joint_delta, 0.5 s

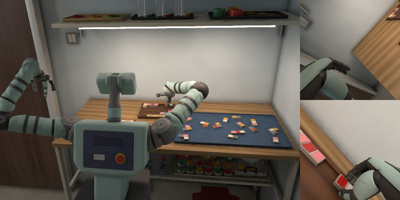R joints 131 67 -112 93 -119 51 -130, 704 -203 869, 11 1 -99, 99 5 11, 20, tips 14 22 104, 18 55 105, 3 55 105. L joints 114 139 -45 117 159 -114 56, 333 420 1092, 0 0 -100, -100 0 0, 81, tips 13 10 103, 18 -89 104, 3 -90 105. Torso joints 84. Base. Camera -920 -347 1643, 90 15 -41, 15 -99 -3

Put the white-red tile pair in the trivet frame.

R499500500496504499495485t500509498i500494499m500497499 B500500500
